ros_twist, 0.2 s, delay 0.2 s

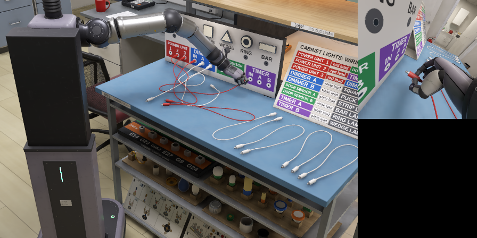R 223 -763 913, 21 -41 -89, -74 -66 12, 1, tips 14 29 91, 15 47 92, 6 38 52, -8 36 47. Base. Camera -1522 -434 1796, 85 -2 -52, -2 -100 1

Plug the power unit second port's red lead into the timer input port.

twist: {linear: {x: 0.013, y: -0.017, z: -0.012}, angular: {x: -0.04, y: -0.01, z: 0.04}}
gripper: {position: 0.000}
thumb: {thumb_x: -0.003, thumb_y: -0.018, thumb_z: 0.017}
index: {index_x: -0.001, index_y: 0.012, index_z: 0.018}
middle: {middle_x: 0.000, middle_y: 0.000, middle_z: 0.000}
ring: {ring_x: 0.000, ring_y: 0.000, ring_z: 0.000}
cmd_vel: {linear: {x: 0.000, y: 0.000}, angular: {z: 0.00}}
